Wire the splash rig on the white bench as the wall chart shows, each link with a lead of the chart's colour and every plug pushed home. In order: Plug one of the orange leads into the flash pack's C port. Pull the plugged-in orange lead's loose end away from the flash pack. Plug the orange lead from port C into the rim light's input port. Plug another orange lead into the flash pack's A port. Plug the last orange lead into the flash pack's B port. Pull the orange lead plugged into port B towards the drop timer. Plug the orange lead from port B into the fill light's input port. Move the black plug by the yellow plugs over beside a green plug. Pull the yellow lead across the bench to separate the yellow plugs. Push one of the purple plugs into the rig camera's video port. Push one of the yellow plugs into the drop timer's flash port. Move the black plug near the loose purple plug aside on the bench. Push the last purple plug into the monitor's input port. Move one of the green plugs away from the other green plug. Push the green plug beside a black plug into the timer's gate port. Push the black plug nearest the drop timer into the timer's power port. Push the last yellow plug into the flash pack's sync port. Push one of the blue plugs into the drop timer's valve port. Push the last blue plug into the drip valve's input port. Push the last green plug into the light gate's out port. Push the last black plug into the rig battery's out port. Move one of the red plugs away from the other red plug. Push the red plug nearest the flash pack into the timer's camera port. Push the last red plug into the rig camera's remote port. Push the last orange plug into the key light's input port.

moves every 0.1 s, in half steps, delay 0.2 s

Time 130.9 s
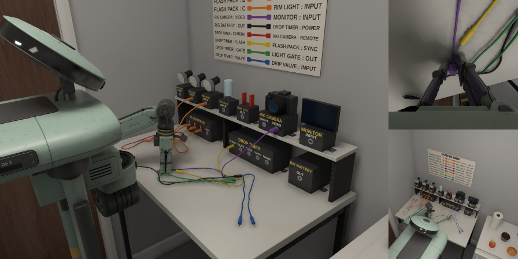C521 R465643530490599498519500402018e388613518

R504486502
R508468503500498500500e508464503
R514444503500484500500e505416494
R522424502500466500500e508374483
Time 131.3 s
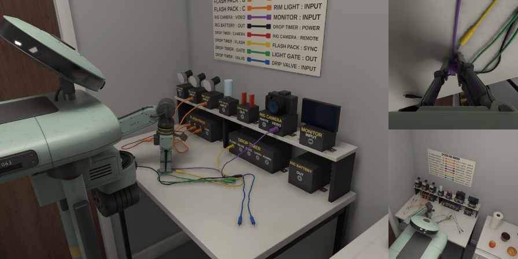C521 R466641530490599498519500402016e389613518

R537406496500444500500e524374482
R549392489500428498500e542390486
R561392478500424498500e553414496
R568400469500422500500e567450515
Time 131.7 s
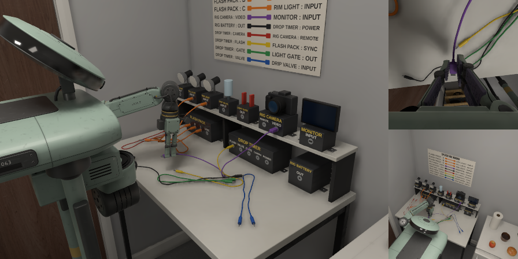C521 R472623530490599495550500413016e392589516

R577408462500422500500e581480533
R583416455498420500500e587486534
R588426447498420500500e588474522
R591434441500420500500e587466509
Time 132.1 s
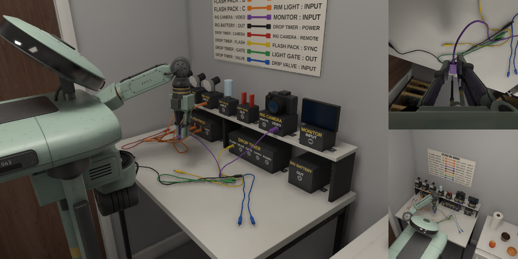C521 R488601523495599491590500456016e406577518

R593442440500422500500e581456495
R593446436500422498500e580456489
R596452430500420498500e588466489
R594460428500422498500e595482494
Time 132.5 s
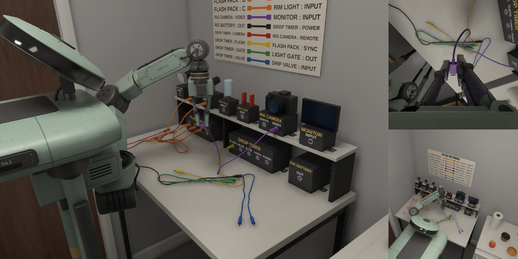C521 R508586510501599490599501515016e425568520

R595468426498422500500e607494496
R595474422498422500500e606492485
R595480420500422498500e607492475
R597486420502420498500e612498468
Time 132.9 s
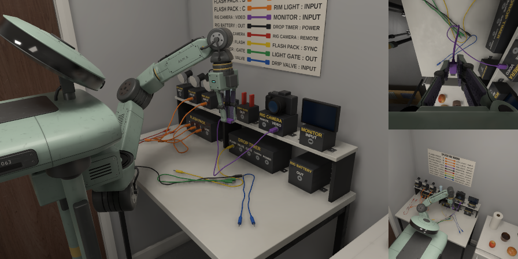C521 R529578494506599492573501568016e447563518

R601494422500420498500e617502458
R604504431500422498500e612504450
R611520446500420498500e605508445
R612538468500418498500e590510445
